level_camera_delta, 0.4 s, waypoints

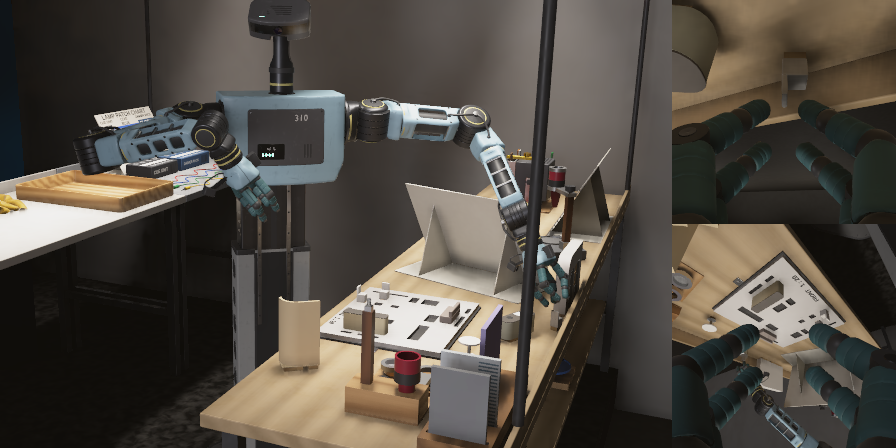R -154 448 1859, 49 83 25, -46 0 89, 34, tips 18 -25 131, 19 25 131, -19 25 131, -19 -25 131. L 550 691 1988, 38 83 -41, 73 0 69, 19, tips 19 18 131, 19 -17 131, -19 -17 131, -19 17 131. Base. Camera 743, 0 25 97, 100 -2 0

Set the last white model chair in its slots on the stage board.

R500500500t500500500i500500500m500500500r500500500 L513528485500499499501t500500500i500500500m500500500r500500500
